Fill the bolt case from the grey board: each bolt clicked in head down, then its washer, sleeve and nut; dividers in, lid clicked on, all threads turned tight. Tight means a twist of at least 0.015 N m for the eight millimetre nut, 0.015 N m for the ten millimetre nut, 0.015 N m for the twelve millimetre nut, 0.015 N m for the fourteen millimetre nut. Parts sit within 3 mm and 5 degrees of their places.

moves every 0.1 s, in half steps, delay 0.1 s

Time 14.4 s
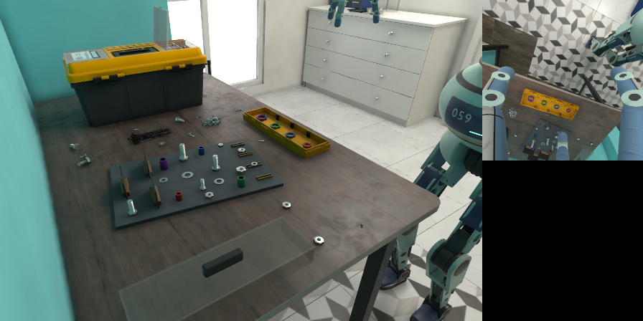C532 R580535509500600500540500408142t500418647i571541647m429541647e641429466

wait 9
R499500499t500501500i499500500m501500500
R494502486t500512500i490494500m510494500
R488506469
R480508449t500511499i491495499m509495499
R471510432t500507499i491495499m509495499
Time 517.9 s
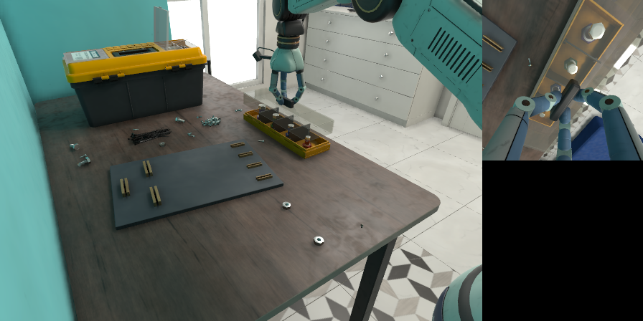C532 R531584470499600500586501552020t500490647i517514647m483514647e559507388

R501510504496500504500
R503510506494500503500
R503510506494500503500
R503508503
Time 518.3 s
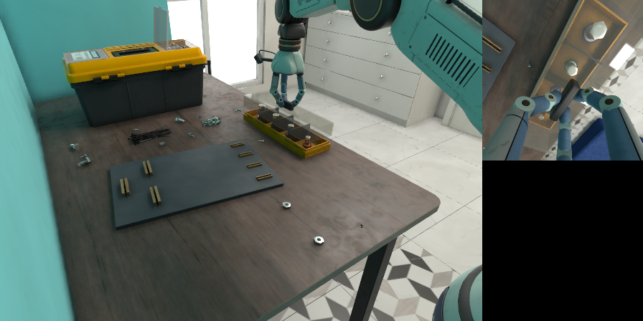C532 R531587470497600497585504552020t500490647i517514647m483514647e560512391

R501510501
R500510500
R500508500
R500504497
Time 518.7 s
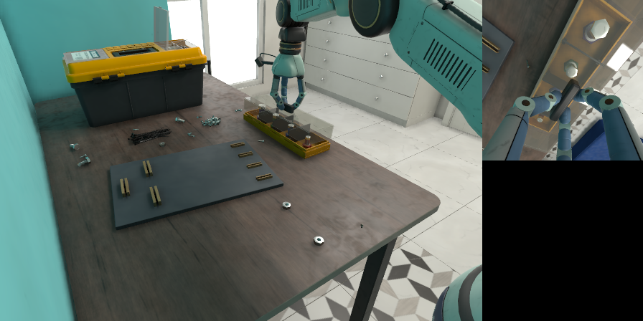C532 R532589471496600496585505552020t500490647i517514647m483514647e560513391

R499502493
R499502493501500499500
R497504494504500499500
R497506497506500497500
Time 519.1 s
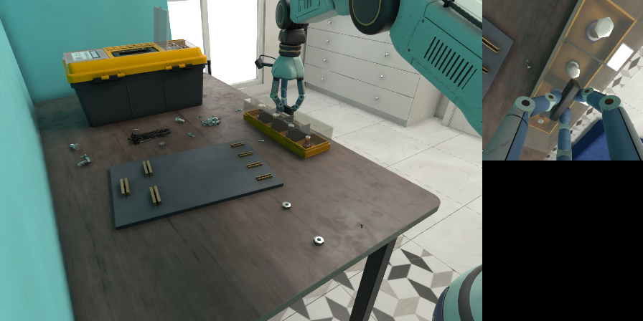C532 R531590470496600497585505552020t500490647i517514647m483514647e559511390

R497504497506500494500
R497506497504500496500
R499508499504500499500
R500508500
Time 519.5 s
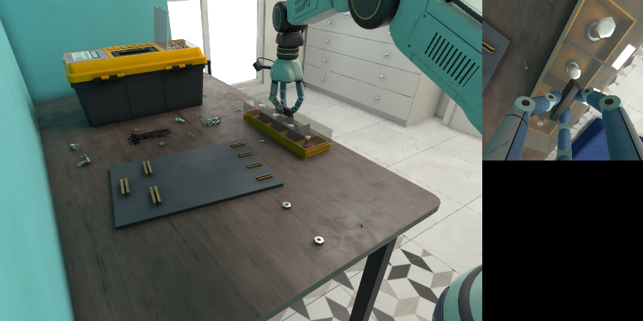C532 R531591469499600501586500552020t500490647i517514647m483514647e558509388

R500502500501500499500
hold
hold
R500510500
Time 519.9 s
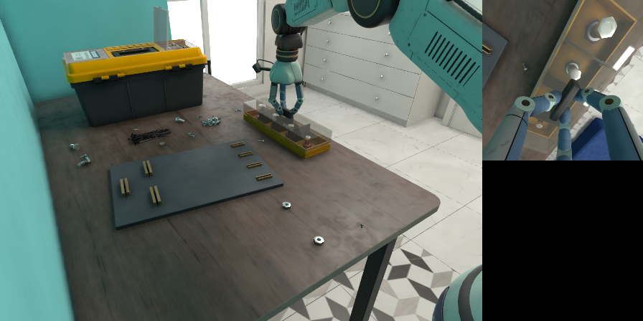C532 R531592469500600502586499552020t500490647i517514647m483514647e558508388

R500518500
R501524499
R501530499
R500534500t500522486i494484495m506484495
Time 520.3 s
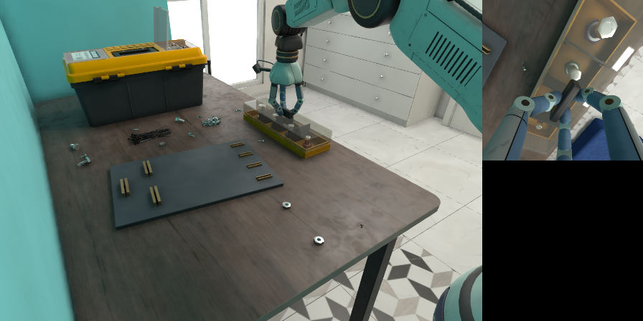C532 R531592469500600503586499552019t500491646i517514646m483514646e557509388

R501536501
hold
R503534500
R501526499
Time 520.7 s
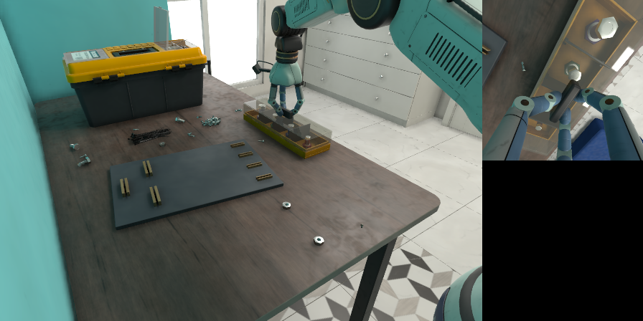C532 R531593469500600503586499552019t500491646i516514646m483514646e557509388

R501516499
R503506500
R503498500
hold
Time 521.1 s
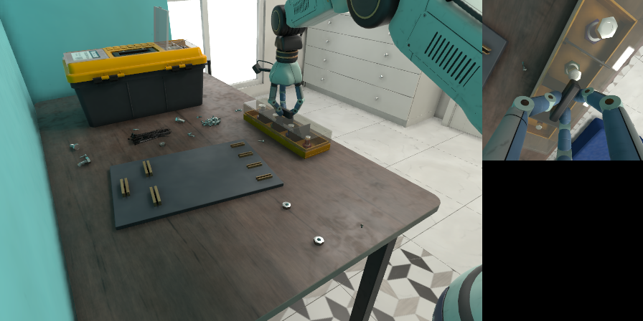C532 R531592469500600502586499552020t500490646i517514646m483514646e557509388

hold
Rt500517490i493492497m507492497
Rt500506497i498496499m502496499
Rt500499500i501500500m499500500
Rt500497500i503501500m497501500
Rt500496500i505502500m495502500
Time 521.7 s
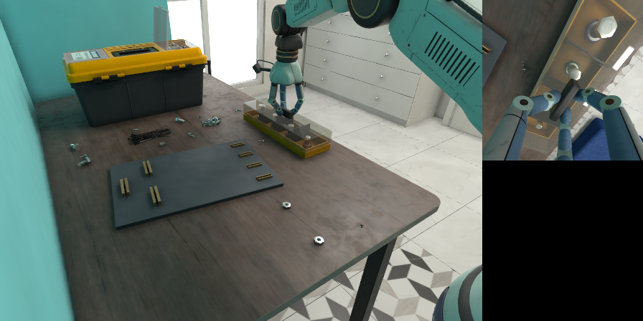C532 R531592469500600502586499552023t500487647i518515647m483515647e558509388

Rt500477499i516506500m483506500
Rt500470499i519507500m480508500
Rt500479500i512504500m487504500
Rt500493500i503500500m497500500
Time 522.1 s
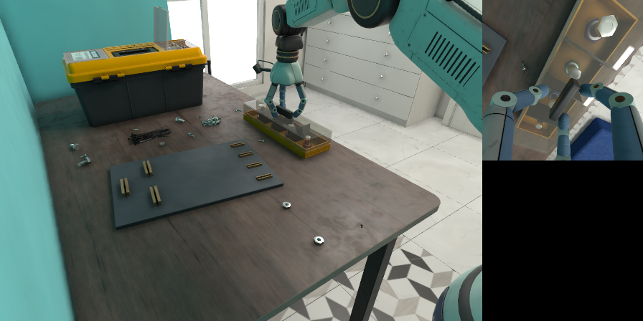C532 R531592469500600502586499552060t500464646i532520647m467521647e558509388

hold
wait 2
R500498500
R500486500m500499500
R500472500
